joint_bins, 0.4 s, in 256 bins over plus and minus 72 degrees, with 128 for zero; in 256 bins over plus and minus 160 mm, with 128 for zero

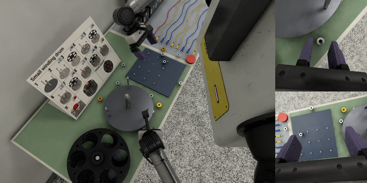R joints 1 66 -35 120 91 -90 68, 211 -319 246, -58 33 -74, 50 87 0, 94. L joints 1 25 -64 103 26 -53 150, 202 3 54, 2 -49 -87, -100 -3 0, 34. Torso joints 564. Base. Camera 243 225 880, 1 -46 -89, -100 -1 -1

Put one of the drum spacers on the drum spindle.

128 128 128 128 128 128 128 255 128 124 128 117 129 135 124 93 128 128 128 128
